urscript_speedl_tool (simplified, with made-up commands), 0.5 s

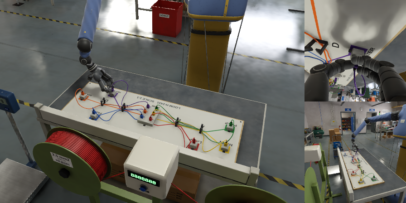R -284 1119 1456, 56 82 -14, 17 5 98, 0, tips 0 -14 161, 15 -1 156, -15 15 161. Base. Camera 1184, 0 64 76, 100 0 0

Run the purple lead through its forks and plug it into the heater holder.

speedl(in_tool([0.008, 0.001, 0.012, 0.01, 0.04, -0.06]), a=5)
rq_move(255)
set_thumb([0.000, 0.000, 0.000])
set_index([0.000, 0.000, 0.000])
set_middle([0.000, 0.000, 0.000])
set_base([0.000, 0.000, 0.000])
